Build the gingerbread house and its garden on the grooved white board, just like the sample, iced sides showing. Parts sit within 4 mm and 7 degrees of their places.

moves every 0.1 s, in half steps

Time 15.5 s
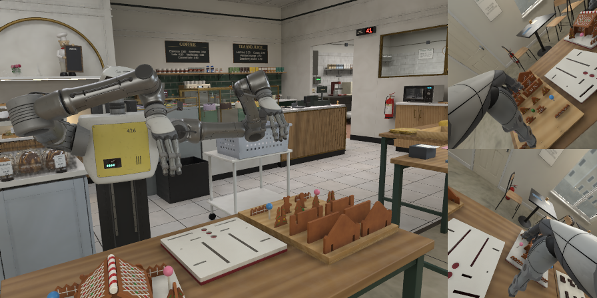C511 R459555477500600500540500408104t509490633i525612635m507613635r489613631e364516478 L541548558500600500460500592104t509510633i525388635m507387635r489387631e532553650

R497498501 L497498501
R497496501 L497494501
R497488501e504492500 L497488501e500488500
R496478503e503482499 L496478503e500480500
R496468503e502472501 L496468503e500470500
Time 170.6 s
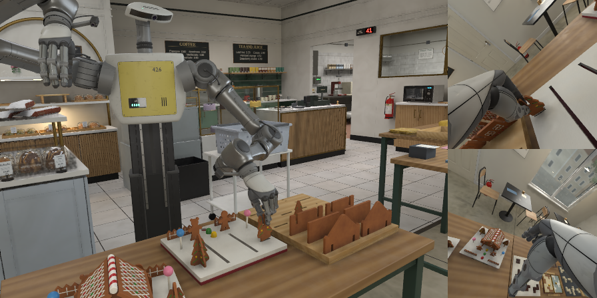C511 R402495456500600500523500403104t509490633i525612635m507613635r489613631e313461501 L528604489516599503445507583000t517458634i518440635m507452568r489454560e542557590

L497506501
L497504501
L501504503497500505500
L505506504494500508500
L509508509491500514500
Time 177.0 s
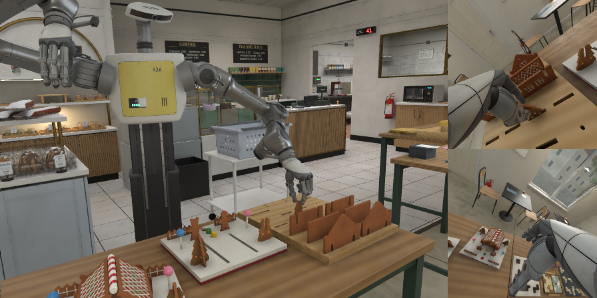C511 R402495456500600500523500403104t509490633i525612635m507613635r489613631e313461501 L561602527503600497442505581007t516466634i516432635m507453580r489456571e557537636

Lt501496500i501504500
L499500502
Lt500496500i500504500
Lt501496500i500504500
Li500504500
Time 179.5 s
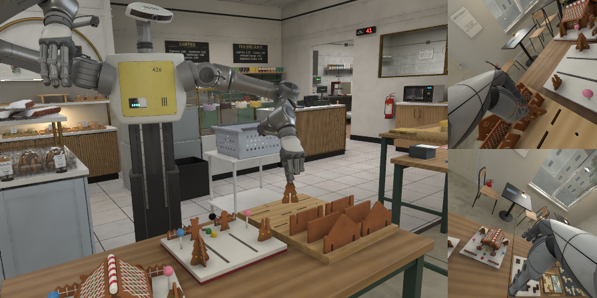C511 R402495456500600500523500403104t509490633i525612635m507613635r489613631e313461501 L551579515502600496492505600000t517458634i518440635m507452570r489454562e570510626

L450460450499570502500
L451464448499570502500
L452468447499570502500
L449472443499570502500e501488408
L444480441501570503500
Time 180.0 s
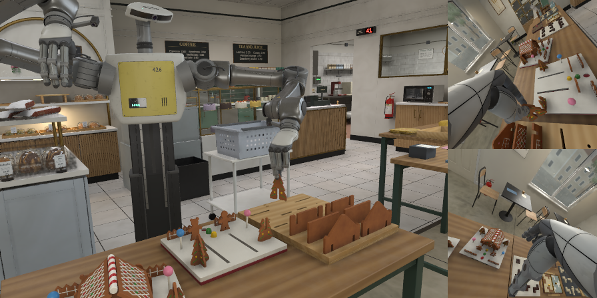C511 R402495456500600500523500403104t509490633i525612635m507613635r489613631e313461501 L539571501499600495553505585000t517458634i518440635m507452570r489454562e574497606

L439490441501566503500
L447510449499552502500
L460528463500534500500
L477534483500516500500
L491528496
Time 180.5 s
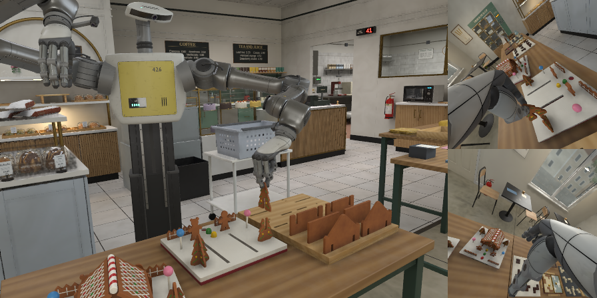C511 R402495456500600500523500403104t509490633i525612635m507613635r489613631e313461501 L527575489496600497582505557000t517458634i518440635m507452570r489454562e570507586

L497518501
L499510502
hold
hold
hold
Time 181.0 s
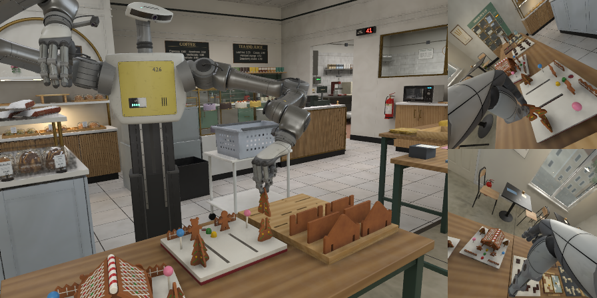C511 R402495456500600500523500403104t509490633i525612635m507613635r489613631e313461501 L527578489496600497582505557000t517458634i518440635m507452570r489454562e569509586

hold
hold
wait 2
L501506503
L504514502499500502500
L501516503
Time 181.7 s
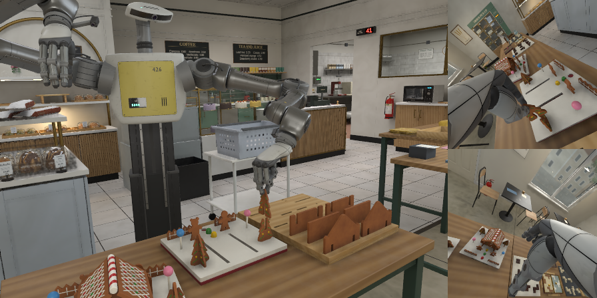C511 R402495456500600500523500403104t509490633i525612635m507613635r489613631e313461501 L528580489495600497582506557000t517458634i518440635m507452570r489454562e569510586

L499514502
L499518502
L497524501
L496528503
L498530504
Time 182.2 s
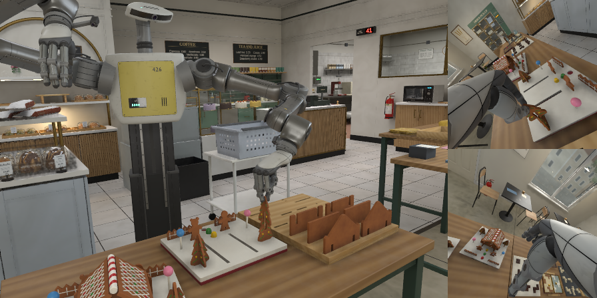C511 R402495456500600500523500403104t509490633i525612635m507613635r489613631e313461501 L527586489495600497582506557000t517458634i518440635m507452570r489454562e568514585

L499526502
L499522502498500499500
L497520501
L496522503
L498524504
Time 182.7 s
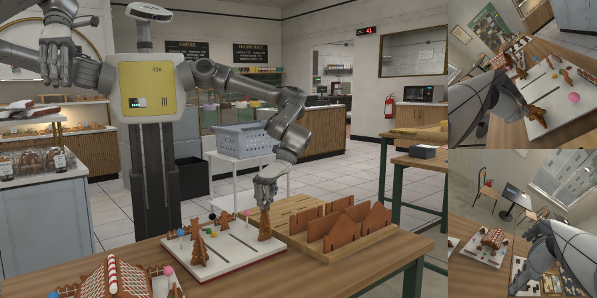C511 R402495456500600500523500403104t509490633i525612635m507613635r489613631e313461501 L527593489495600496582506557000t517458634i518440635m507452570r489454562e567518585

L499526502
L499524502
L499520502e494508489
L499512502
L499506502
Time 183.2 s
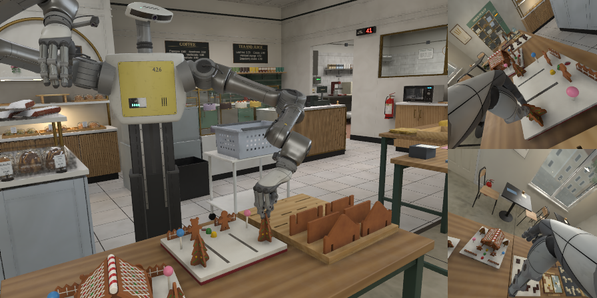C511 R402495456500600500523500403104t509490633i525612635m507613635r489613631e313461501 L528598489495600496582506557000t517459634i518441635m507452570r489454562e565520584

L498506504
hold
hold
Lt501495499i500504499
Lt500498500i500501500
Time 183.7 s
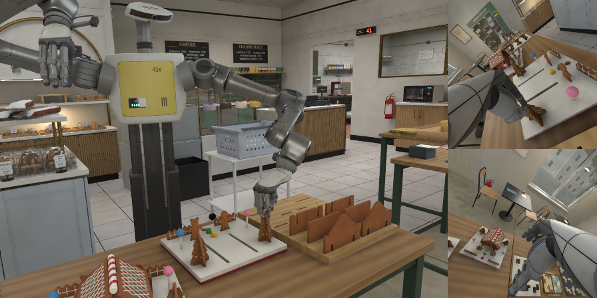C511 R402495456500600500523500403104t509490633i525612635m507613635r489613631e313461501 L528599489495600496582507557000t517459634i518441635m507452570r489454562e565520584

Lt500501500i500499500
hold
Li500498500
Lt500501500
Lt499503500i499495501
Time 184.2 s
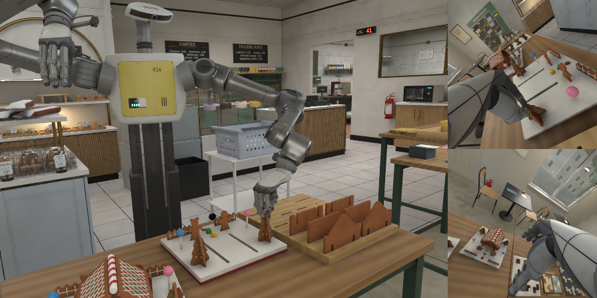C511 R402495456500600500523500403104t509490633i525612635m507613635r489613631e313461501 L528599489495600496582507557000t517461634i518440634m507452570r489454562e565520584

Lt499504500i499494501
Lt499504500i499493501
Lt500502500i499493501
L498502504i499493501
L498492504t500499500i499494501
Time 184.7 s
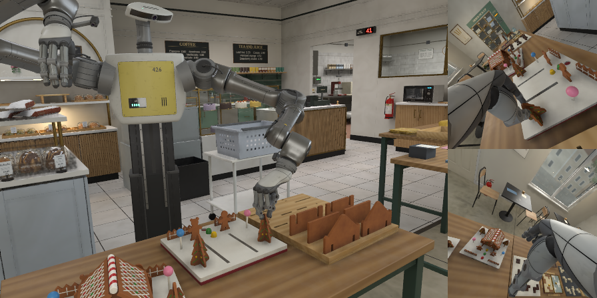C511 R402495456500600500523500403104t509490633i525612635m507613635r489613631e313461501 L528599489495600496582506557006t516465634i517434635m507452570r489454562e565520584

L500480504t500501500i499495501m500500502r500501502
L506456505501498498500t500502500i500499500m500501505r500501505
L516442514500494500500m499500504r500502507
L545438532500480500500t500502500i500501500m499499504r500501506
L575444548500464500500m500499504r500501504
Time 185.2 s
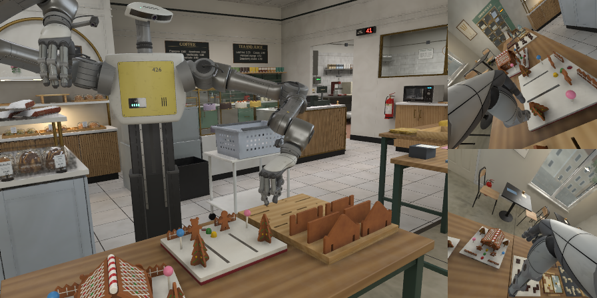C511 R402495456500600500523501403104t509490633i525612635m507613635r489613631e313461501 L535587493496600496575506566009t516467634i517431635m507452575r489456569e569512590

L595458558500446500500m500500502
L598474559500432500500m500500502r500500501
L598486559500426500500m500500502r500500501
L596494558500428500500
L595498558500428500500m500501502
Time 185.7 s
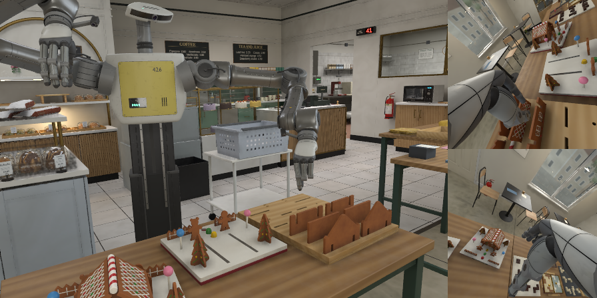C511 R402495456500600500523500403104t509490633i525612635m507613635r489613631e313461501 L561581508499600495523505597010t516467634i517432635m507452579r489457571e574497614

L595504558500426500500
L596510558500426500500
L598516559498426499500
L601522558499428497500
L601532558501434498500
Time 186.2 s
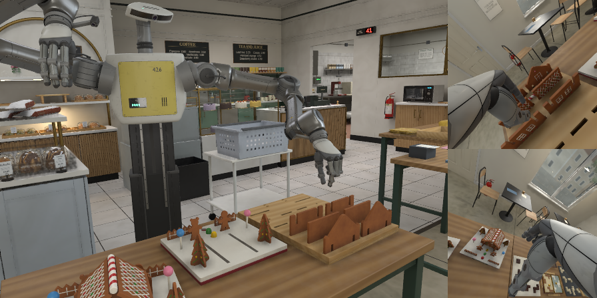C511 R402495457500600500523500403104t509490633i525612635m507613635r489613631e313461501 L587585523501600495459505591009t516467634i517432635m507453580r489457571e570505632

L582542547501452498500
L559550534501470498500
L534546518502486496500
L514536509
L503522504501498498500
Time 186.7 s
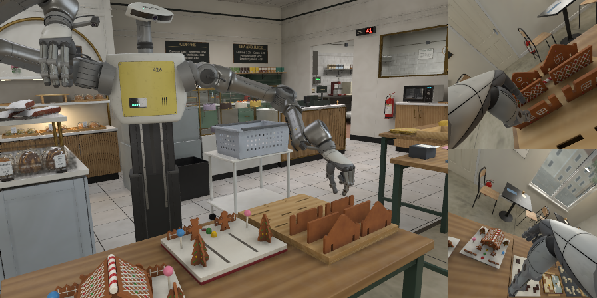C511 R403495456500600500523500403104t509490633i525612635m507613635r489613631e313461501 L599596529503600496442505582009t516467634i517432635m507453580r489457571e567517635

L499512502
hold
hold
hold
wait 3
L497506501
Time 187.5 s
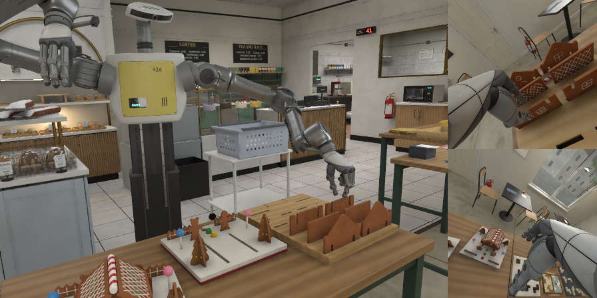C511 R402495456500600500523500403104t509490633i525612635m507613635r489613631e313461501 L599598529503600496442505581009t516467634i517432635m507453580r489457571e566519634

L497516501
L497526501
L497530501
L499530502
L498526499498500499500
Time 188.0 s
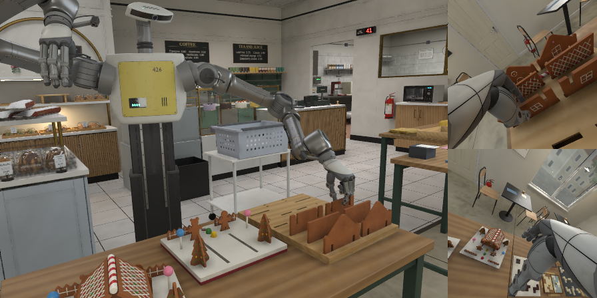C511 R402495456500600500523500403104t509490633i525612635m507613635r489613631e313461501 L599605529503600496442505581009t516467634i517432635m507453580r489457571e564525633

L498518499
L497510501i500501500
Lt500496500i500504500
hold
Li500504500
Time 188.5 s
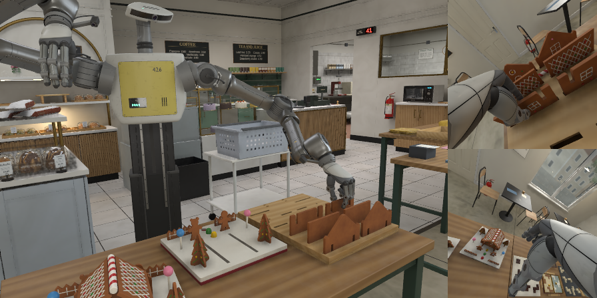C511 R402495456500600500523500403104t509490633i525612635m507613635r489613631e313461501 L599608529503600496442505581004t516464634i517435635m507453580r489457571e563528633

Lt500497500i500504500
Lt500497500i500504500
Lt500497500i500505500
Lt501497500i501505500
Lt500501500i500501500
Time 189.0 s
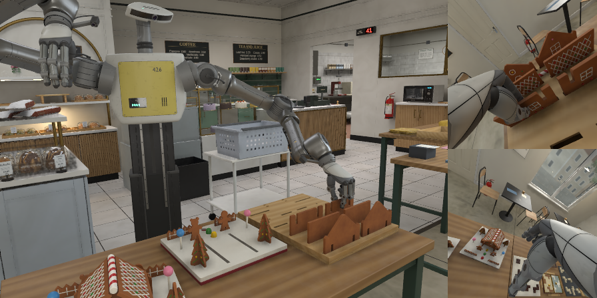C511 R402495456500600500523500403104t509490633i525612635m507613635r489613631e313461501 L599608529503600496442505581000t517461634i517440636m507453580r489457571e563528633

Lt500495499i501505498m500500499r500500499
Lt501490497i502509496m500500497r500500497
Lt501487495i502512495m500500496
Lt501488496r500500497
Lt501488496m500500497r500500497
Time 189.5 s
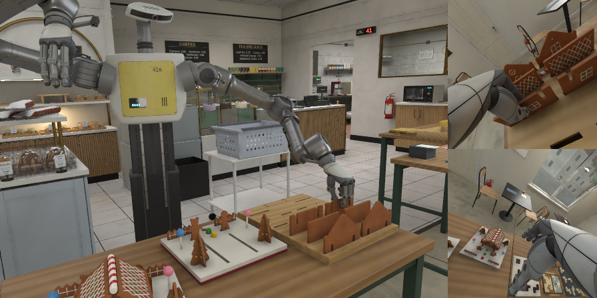C511 R403495456500600500523500403104t509490633i525612635m507613635r489613631e313461501 L599608529503600496442505581000t517460634i518441635m507453576r489457568e563528633

Lt501488496m500500497r500500497
Lt501488496m500500497r500500497
Lt501488496m500500497r500499497
Lt501488496m500500497r500499497
L499488502t501488496m500500497r500499497
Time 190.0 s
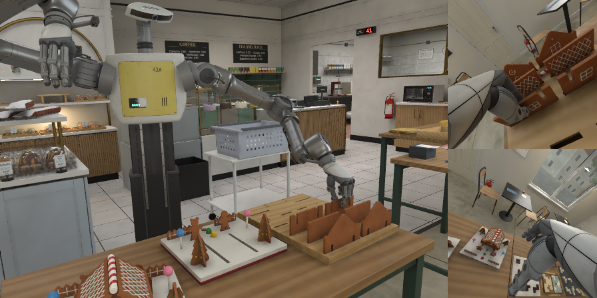C511 R402495456500600500523500403104t509490633i525612635m507613635r489613631e313461501 L599608529503600496442505581000t517460634i518441635m507453571r489456563e563528633

L497474501t501488496m500500497r500499498
L497456501t501488496m500499497
L496438500t501488496r500498499
L490412498500504500500
L475394493500510500500e529408500
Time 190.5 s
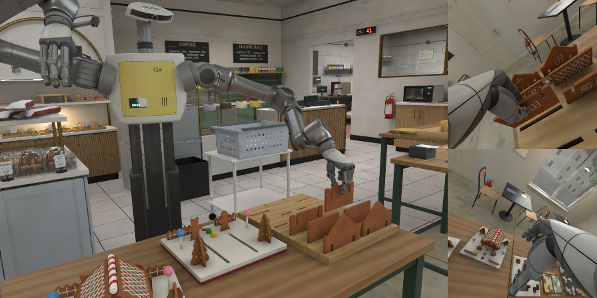C511 R403495456500600500523500403104t509490633i525612635m507613635r489613631e313461501 L598592528503600495443506582000t517460634i518441635m507451568r489453560e566518635

L448396480501520498500e527404495
L422410468503532499500e522418482
L403430457503546499500e518434471
L394446453501556498500e516442461
L388462452501560498500e514458451
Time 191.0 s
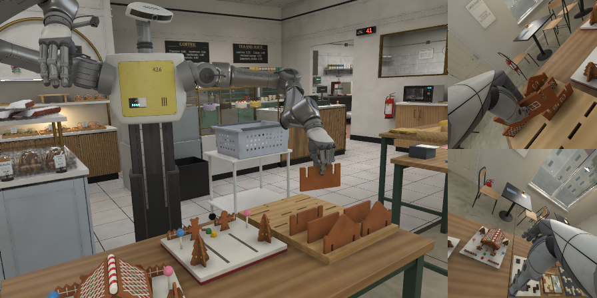C511 R402495456500600500523500403104t509490633i525612635m507613635r489613631e313461501 L576573518504600495478505597000t517460634i518441635m507451568r489453560e572497630

L386470451501562498500e511476448
L384478450500562500500
L382484449498562499500
L381492448498562499500
L381498447498562499500
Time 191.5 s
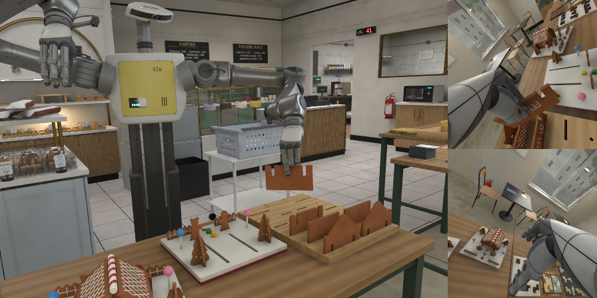C511 R402495456500600500523500403104t509490633i525612635m507613635r489613631e313461501 L549570506504600494528505596000t517460634i518441635m507451568r489453560e574496615

L381506447498564499500
L381514447498562499500
L385526448498558499500
L390542453498554499500
L408564461498542499500
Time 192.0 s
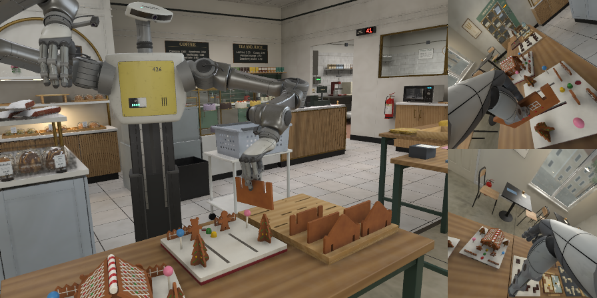C511 R402495456500600500523500403104t509490633i525612635m507613635r489613631e313461501 L516578490501600491576505565000t517460634i518441635m507451568r489453560e570509591

L428582471498528499500
L458584485497514501500
L482574496499506502500
L496554503
L501534503
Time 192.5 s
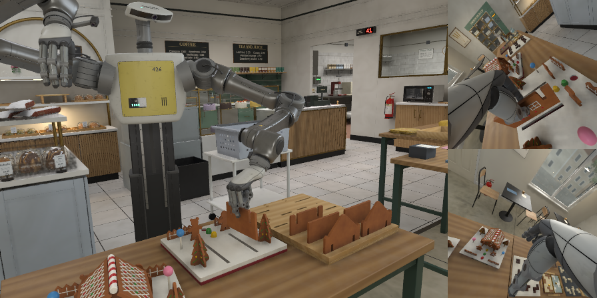C511 R402495456500600500523500403104t509490633i525612635m507613635r489613631e313461501 L509597487499600491582506557000t517460634i518441635m507451568r489453560e563523581

L501518503
L499510502
L499504502
hold
hold
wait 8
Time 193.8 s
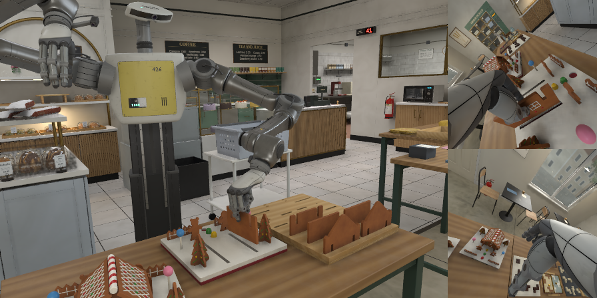C511 R402495456500600500523500403104t509490633i525612635m507613635r489613631e313461501 L509599487499600491582506557000t517460634i518441635m507451568r489453560e563525581

L499504502499500497500
L499510502497500496500
L499512502499500497500
L499510502
L497508501
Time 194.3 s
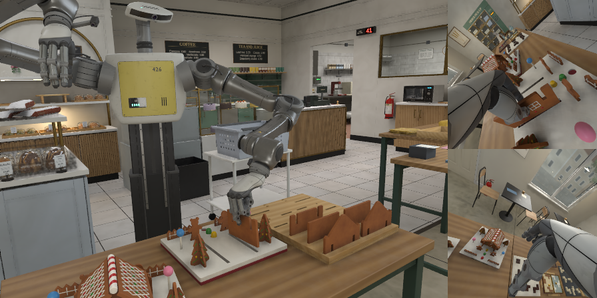C511 R402495456500600500523500403104t509490633i525612635m507613635r489613631e313461501 L509602487501600491582504557000t517460634i518441635m507451568r489453560e562526581

L496506503
L496506503
L497506505
L497508505
L499508502502500501500
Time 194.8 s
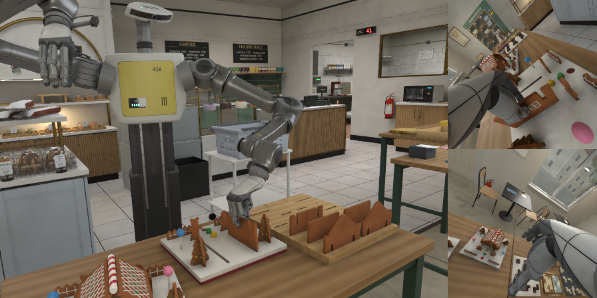C511 R402495456500600500523500403104t509490633i525612635m507613635r489613631e313461501 L509605487501600491582504557000t517460634i518441635m507451568r489453560e561528581

L501508498505500504500
L502506496506500505500
L502506496507500503500
L502504496505500503500
L503502499504500502500
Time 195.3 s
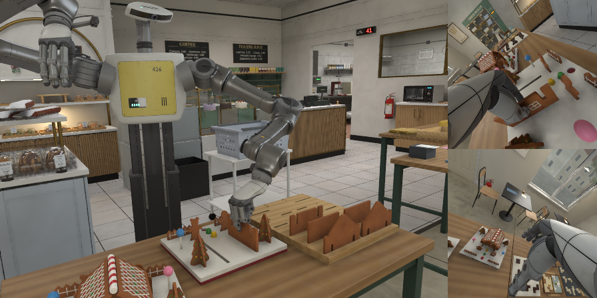C511 R402495456500600500523500403104t509490633i525612635m507613635r489613631e313461501 L509607486497600496582504557000t517460634i518441635m507451568r489453560e560528578

hold
L499498502
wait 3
Lt501494498i501505498
Lt500499500i500501500
Lt500501500i500499500
hold
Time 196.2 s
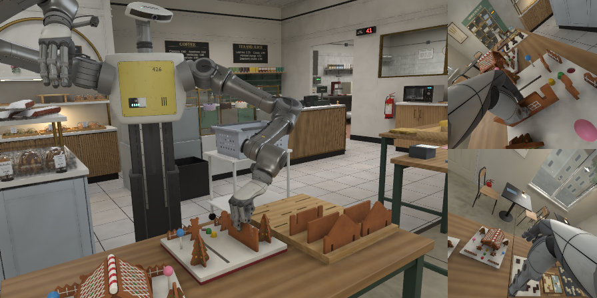C511 R402495456500600500523500403104t509490633i525612635m507613635r489613631e313461501 L509607486497600496582504557000t517462634i517440635m507451568r489453560e560528578

Lt500501500i500499500
Lt500501500i500499500
Lt499505500i499495500m500500501
Lt499506500i499493500m500499504r500502505
Lt499504500m500500505r500503507
Lm500501505r500503507
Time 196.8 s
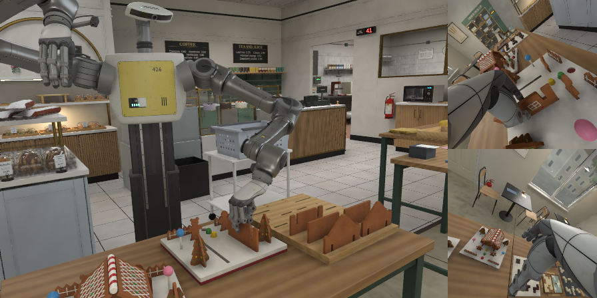C511 R402495456500600500523500403104t509490633i525612635m507613635r489613631e313461501 L509607486497600496582504557010t516467634i517432635m507451572r489456566e560528578

L499494502m500503506r500501506
L499484502
L498468504m500501504
L500450504r500500501
L515434509500508500500m499499502
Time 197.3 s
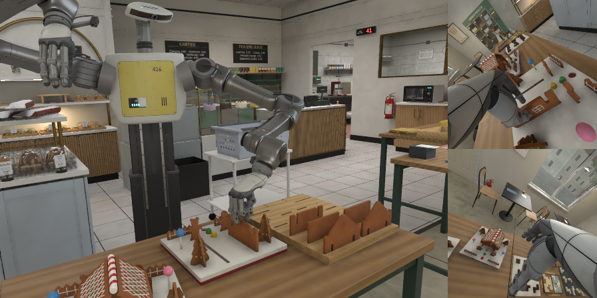C511 R402495456500600500523500403104t509490633i525612635m507613635r489613631e313461501 L510599486497600496582504556009t516468634i517432635m507454579r489457571e562525579

L539420516500524500500
L561428522502542501500m500499501
L573446523502560501500
L579466526502570501500
L579478526502572501500
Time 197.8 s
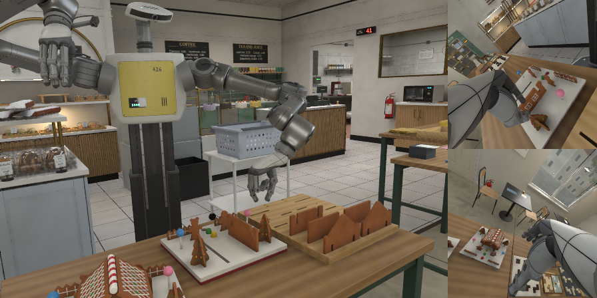C511 R402495456500600500523500403104t509490633i525612635m507613635r489613631e313461501 L527585492496600497599504513009t516468634i517432635m507453580r489457571e566513577

L579484526504572502500
L579490528504572502500
L579496528503574499500
L579502528504574497500
L579510528504572497500
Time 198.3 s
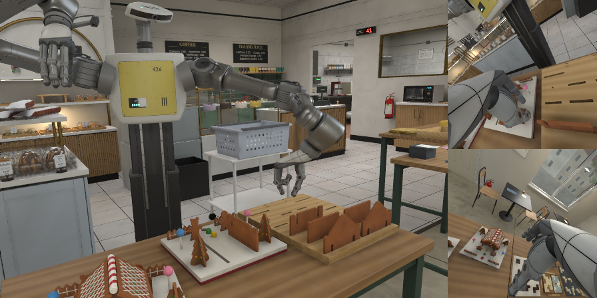C511 R402495456500600500523500403104t509490633i525612635m507613635r489613631e313461501 L549584499495600501586505449009t516468634i517432635m507453580r489457571e561512566

L579520528503572499500e469500444
L571532527501562498500e475492451
L556542522502544496500e474502461
L536544517502526496500e474516470
L515538511
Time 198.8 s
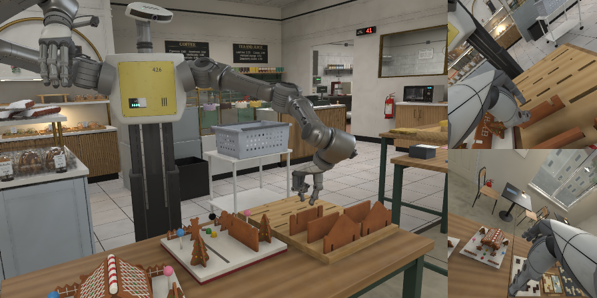C511 R402495456500600500523500403104t509490633i525612635m507613635r489613631e313461501 L564594505496600504559506419009t516468634i517432635m507453580r489457571e556513557

L504526506
L498516504
L498508504
L498502504
hold
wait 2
